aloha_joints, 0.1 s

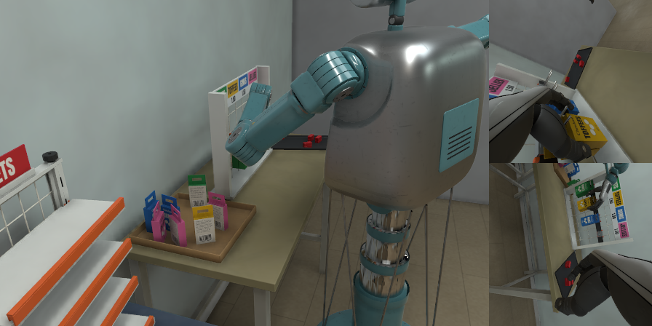R joints 39 101 -81 121 -37 -6 71, 358 -438 152, 44 -28 -85, 59 80 4, 24, tips 15 20 124, 15 74 126, 6 43 74. L joints 47 21 -51 98 35 -69 -12, 528 54 177, 28 15 -95, -50 87 -1, 70, tips 16 -4 124, 24 -89 125, 7 -89 125. Torso joints 375. Base. Camera -557 990 703, 71 -57 -40, -64 -77 -4
[0.825, 0.366, -0.886, 1.718, 0.611, -1.211, -0.209, 0.73, 0.016, -0.004, 0.124, 0.024, -0.089, 0.125, 0.007, -0.089, 0.125, 0.684, 1.761, -1.414, 2.104, -0.652, -0.110, 1.234, 0.25, 0.015, 0.020, 0.124, 0.015, 0.074, 0.126, 0.006, 0.043, 0.074, 0.375, 0.000, 0.000, 0.000]

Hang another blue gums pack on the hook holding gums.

[0.786, 0.356, -0.913, 1.842, 0.542, -1.284, -0.122, 0.73, 0.016, -0.004, 0.124, 0.024, -0.089, 0.125, 0.007, -0.090, 0.125, 0.684, 1.761, -1.414, 2.104, -0.652, -0.110, 1.234, 0.25, 0.016, 0.019, 0.124, 0.015, 0.074, 0.126, 0.006, 0.043, 0.074, 0.375, 0.000, 0.000, 0.000]
